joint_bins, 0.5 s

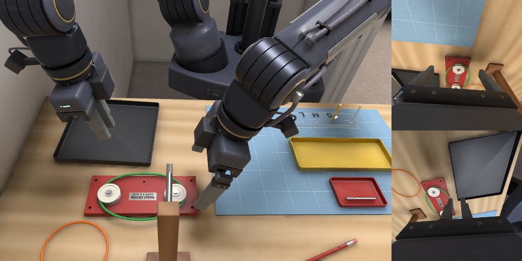R joints 10 32 9 74 -13 78 -93, 523 -258 112, -7 22 -97, -100 -8 5, 18. L joints -18 53 16 67 -18 60 -43, 559 -78 76, 7 -32 -95, 98 20 0, 110. Torso joints 459. Camera 876 -66 509, -69 -6 -72, -16 99 7

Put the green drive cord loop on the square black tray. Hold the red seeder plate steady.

128 156 141 102 120 138 73 42 128 128 128 128 128 128 128 255 128
